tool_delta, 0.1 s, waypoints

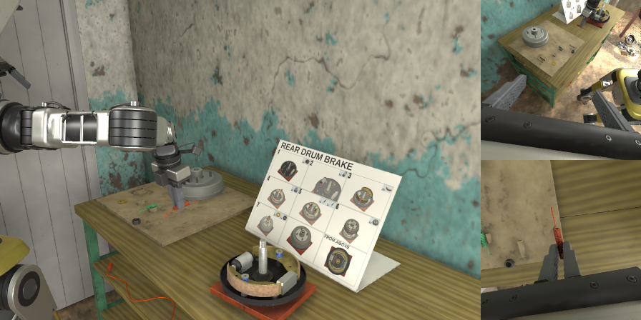R -182 516 1106, 11 99 11, 71 0 -70, 10. L -728 242 1389, 74 64 -20, -33 9 -94, 110. Base. Camera 631, -1 34 94, 100 2 0

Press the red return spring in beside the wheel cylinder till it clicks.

R493554496498500507491 L500500500 B500500500
